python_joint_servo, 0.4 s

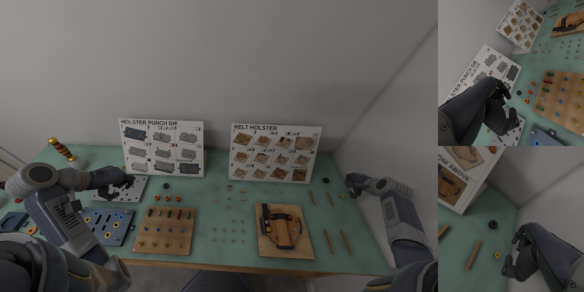R joints 74 46 -62 52 48 -43 -25, 498 -580 68, -3 -12 -99, 98 -18 0, 16, tips 17 25 106, 17 69 108, 6 44 74, -10 40 66, -21 39 60. L joints 63 19 -16 109 48 -115 -60, 359 354 233, 0 0 -100, -78 63 0, 10, tips 17 -29 107, 18 -65 108, 6 -44 74, -10 -40 66, -22 -39 59. Torso joints 730. Base. Head 3 48. Camera 112 2 769, 67 4 -74, 5 -100 0
right.servo_j([1.289, 0.796, -1.082, 0.900, 0.845, -0.758, -0.442])
right.gripper.move(0.016)
right.move_thumb(0.017, 0.025, 0.106)
right.move_index(0.017, 0.069, 0.108)
right.move_middle(0.006, 0.044, 0.074)
right.move_ring(-0.010, 0.040, 0.066)
right.move_little(-0.021, 0.039, 0.060)
left.servo_j([1.098, 0.337, -0.283, 1.909, 0.836, -2.006, -1.049])
left.gripper.move(0.010)
left.move_thumb(0.017, -0.029, 0.107)
left.move_index(0.018, -0.065, 0.108)
left.move_middle(0.006, -0.044, 0.074)
left.move_ring(-0.010, -0.040, 0.066)
left.move_little(-0.022, -0.039, 0.059)
torso.move(0.730)
base.move(0.000, 0.000, 0.000)
head.move(0.052, 0.838)

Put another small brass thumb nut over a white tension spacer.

right.servo_j([1.230, 0.717, -1.044, 1.009, 0.343, -0.842, 0.345])
right.move_middle(0.006, 0.043, 0.075)
right.move_ring(-0.010, 0.040, 0.065)
left.servo_j([1.097, 0.339, -0.283, 1.910, 0.837, -2.007, -1.048])
left.gripper.move(0.011)
left.move_ring(-0.010, -0.040, 0.065)
left.move_little(-0.021, -0.039, 0.059)
head.move(0.054, 0.838)
